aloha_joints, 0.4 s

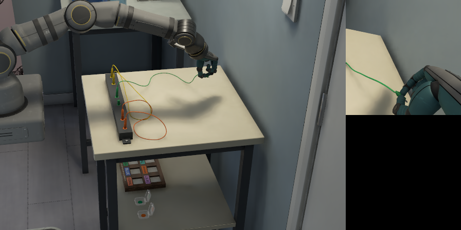R joints -15 66 -31 47 -124 -44 133, 704 78 86, 0 -2 -100, 91 42 0, 0, tips 15 31 90, 16 45 92, 5 38 53. Torso joints 531. Base. Camera 221 -1519 965, 19 83 -52, 98 -21 3
[-0.268, 1.145, -0.544, 0.812, -2.166, -0.769, 2.323, 0.00, 0.015, 0.031, 0.090, 0.016, 0.045, 0.092, 0.005, 0.038, 0.053, 0.531, 0.000, 0.000, 0.000]

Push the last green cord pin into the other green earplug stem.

[-0.265, 1.153, -0.544, 0.801, -2.166, -0.772, 2.327, 0.00, 0.016, 0.044, 0.083, 0.019, 0.031, 0.081, 0.005, 0.038, 0.052, 0.531, -0.069, 0.001, 0.000]
